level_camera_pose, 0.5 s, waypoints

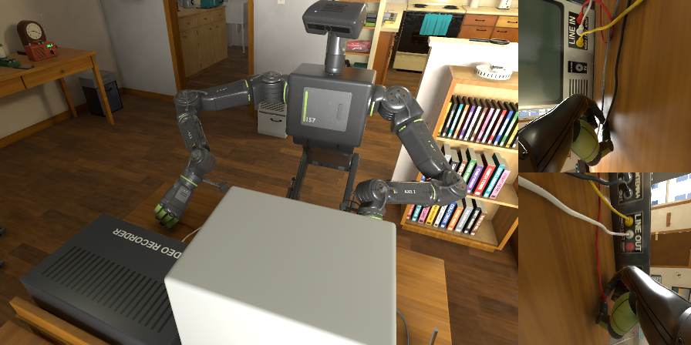R -285 652 679, -65 76 1, -2 0 -100, 3, tips 17 33 106, 18 58 107, 6 43 73, -10 40 65, -22 39 59. L 279 651 475, 38 76 -52, 80 1 60, 2, tips 17 -34 107, 18 -58 108, 6 -43 74, -10 -40 66, -21 -39 59. Base. Camera 1453, 0 57 82, 100 0 0
R429663420435576501498500400003t500500500i500500500m500500500r500500500l500500500 L570663369538576448580501560002t500500500i500500500m500500500r500500500l500500500 B500500500

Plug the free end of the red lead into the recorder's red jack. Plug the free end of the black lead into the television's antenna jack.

R430658419436577498502499400000t500503498i501499499m500500494r500500494l501500495 L568658370536576447582500557000t501494497i501505498m500500494r500500494l501499496
